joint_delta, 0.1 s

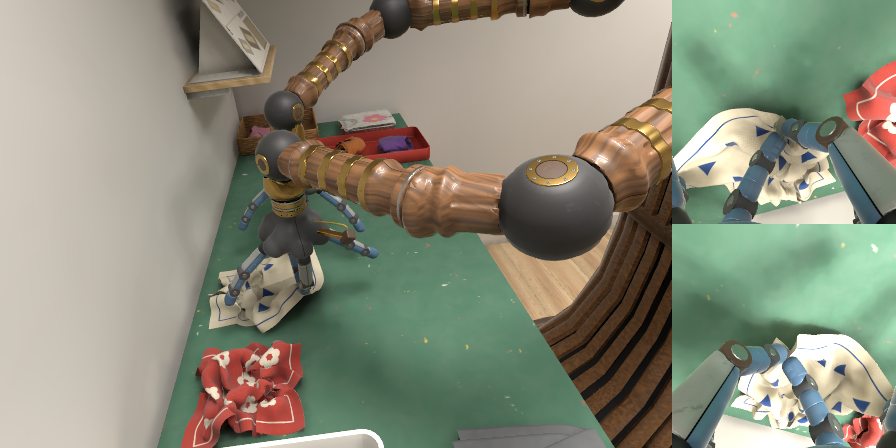R joints 25 88 -107 77 93 -69 -24, 790 -86 88, 2 8 -100, 24 97 8, 0, tips 0 -9 178, 140 0 161, 0 11 178, -141 0 161. L joints 29 74 -88 79 75 -84 -25, 787 104 87, 2 -7 -100, -27 96 -7, 0, tips 0 10 179, 153 0 151, 2 -9 175, -140 0 160. Torso joints 321. Base. Camera 708 800 644, 0 -85 -52, -99 7 -10

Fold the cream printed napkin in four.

R522513507533503497530499t500504498i500500499m500488493r500500500 L517504509533502487538500t500495498i500500500m499509495r501500500 B500500500
